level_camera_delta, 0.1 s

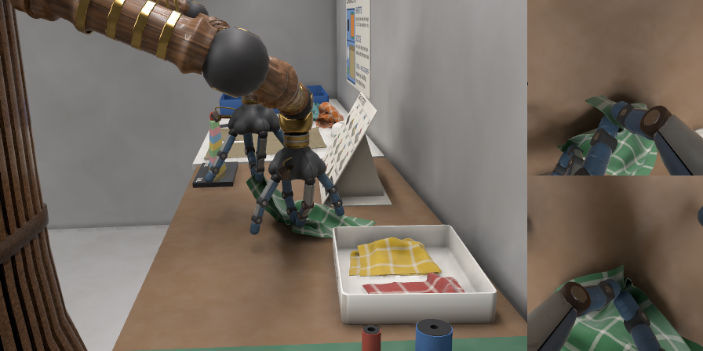R 63 470 1358, 0 100 1, -45 -1 89, 0, tips 0 -6 180, 116 0 177, 0 12 178, -115 0 177. L -35 388 1501, 0 100 -1, -37 1 93, 0, tips 0 8 181, 127 0 173, -3 -9 183, -116 0 177. Base. Camera 522, -1 26 97, 100 4 0

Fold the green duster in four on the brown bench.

R502483505501491501500t500526481i500500500m500465474r500500500 L495499503499490499500t500471480i503500498m502545469r500500500 B500500500
